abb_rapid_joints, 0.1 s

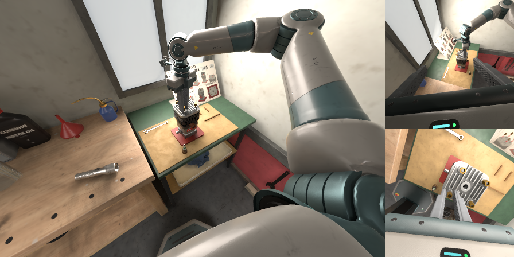R joints 112 38 -109 103 -75 81 34, 601 -201 254, 0 0 -100, 46 -89 0, 21. L joints 100 53 -32 113 -69 89 18, 488 203 650, 47 -71 -52, -84 -55 -1, 128. Torso joints 719. Base. Head -24 47. Camera 128 -32 643, 62 -28 -73, -41 -91 0
T_ROB_R: MoveAbsJ [111.9,37.7,-109.1,102.7,-74.6,81.4,33.6], vmax, fine, tool0;
T_ROB_R: g_MoveTo 21.1;
T_ROB_L: MoveAbsJ [99.5,52.9,-31.8,113.4,-69.0,88.6,18.3], vmax, fine, tool0;
T_ROB_L: g_MoveTo 128.0;
Set_torso [718.5];
Set_base [0.0,0.0,0.0];
Set_head [-24.5,46.8];

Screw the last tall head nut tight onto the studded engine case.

T_ROB_R: MoveAbsJ [110.0,38.3,-106.3,102.7,-75.8,83.2,-1.3], vmax, fine, tool0;
Set_base [0.1,0.0,0.0];
